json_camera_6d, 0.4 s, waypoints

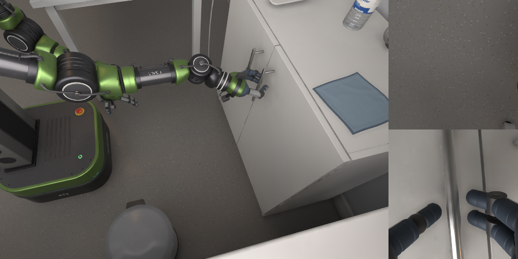R 231 -160 806, 85 -14 51, -40 -80 44, 25, tips 0 -20 144, 12 21 146, -12 21 146. L -372 -113 1208, 21 43 88, -95 31 7, 126, tips 0 75 145, 12 -74 147, -12 -74 147. Camera 1304, 1 -49 -87
{"right": {"position": [0.231, -0.160, 0.806], "rotation": [-0.350, 0.581, 0.735, -0.400, -0.802, 0.444], "gripper": 0.025, "thumb": [0.000, -0.020, 0.144], "index": [0.012, 0.021, 0.146], "middle": [-0.012, 0.021, 0.146]}, "left": {"position": [-0.372, -0.113, 1.208], "rotation": [0.241, 0.847, -0.474, -0.948, 0.311, 0.073], "gripper": 0.126, "thumb": [0.000, 0.075, 0.145], "index": [0.012, -0.074, 0.147], "middle": [-0.012, -0.074, 0.147]}}

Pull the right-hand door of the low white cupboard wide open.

{"right": {"position": [0.239, -0.163, 0.807], "rotation": [-0.346, 0.587, 0.732, -0.406, -0.797, 0.447], "gripper": 0.015, "thumb": [0.000, -0.015, 0.145], "index": [0.012, 0.016, 0.147], "middle": [-0.012, 0.016, 0.147]}, "left": {"position": [-0.372, -0.114, 1.208], "rotation": [0.241, 0.847, -0.474, -0.948, 0.311, 0.073], "gripper": 0.126, "thumb": [0.000, 0.075, 0.145], "index": [0.012, -0.074, 0.147], "middle": [-0.012, -0.074, 0.147]}}
